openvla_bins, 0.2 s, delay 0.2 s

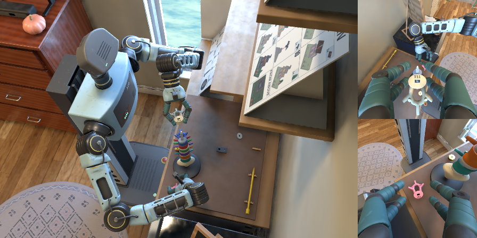R -6 290 1407, -36 6 93, 69 -65 31, 49, tips 19 -33 131, 19 32 131, -19 32 131, -19 -33 131. L 1 3 1239, 19 94 28, -98 20 -3, 25, tips 19 21 131, 19 -21 131, -19 -23 131, -19 24 132. Base. Camera 2257, -8 -50 -87

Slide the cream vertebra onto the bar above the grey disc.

128 128 128 128 128 128 112 128 128 128 128 128 128 128 128 128 128 128 128 129 135 125 128 129 129 58 128 128 128 128 128 128 128 129 127 128 127 128 128 128 128
